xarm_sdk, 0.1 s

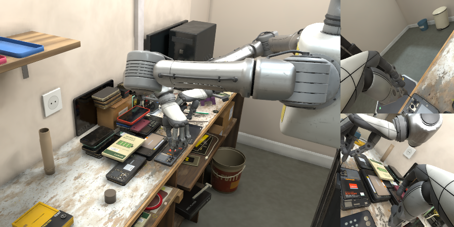R 529 -111 87, 29 30 -91, 64 64 42, 12, tips 16 31 122, 18 71 124, 7 47 80, -11 44 71. L 468 81 85, -8 10 -99, 88 -46 -12, 0, tips 17 -43 133, 26 -59 136, 6 -60 136, -11 -72 132. Camera 80 967 710, 37 -81 -46, -90 -44 5
right.set_servo_cartesian([529.0, -111.0, 87.3, 155.0, -0.4, 134.9])
right.set_gripper_position(98)
right.move_thumb(16.4, 30.8, 122.3)
right.move_index(18.2, 70.9, 123.7)
right.move_middle(7.0, 46.9, 80.0)
right.move_ring(-11.0, 43.8, 71.1)
left.set_servo_cartesian([468.1, 81.1, 84.8, -173.1, -3.2, 62.1])
left.set_gripper_position(1)
left.move_thumb(17.4, -43.2, 133.2)
left.move_index(26.3, -59.1, 135.7)
left.move_middle(6.5, -60.2, 135.6)
left.move_ring(-11.2, -72.4, 131.6)

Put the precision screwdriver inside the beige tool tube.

right.set_servo_cartesian([528.9, -111.2, 87.4, 155.0, -0.4, 134.9])
right.set_gripper_position(96)
right.move_thumb(16.7, 30.7, 122.3)
right.move_index(18.3, 70.1, 123.7)
right.move_middle(7.0, 47.2, 79.8)
right.move_ring(-10.3, 43.9, 70.7)
left.set_servo_cartesian([469.5, 82.4, 84.0, -173.1, -2.7, 82.6])
left.set_gripper_position(0)
left.move_thumb(20.0, -55.7, 128.8)
left.move_index(23.3, -47.9, 131.3)
left.move_middle(6.5, -57.3, 134.1)
left.move_ring(-11.2, -72.1, 131.4)
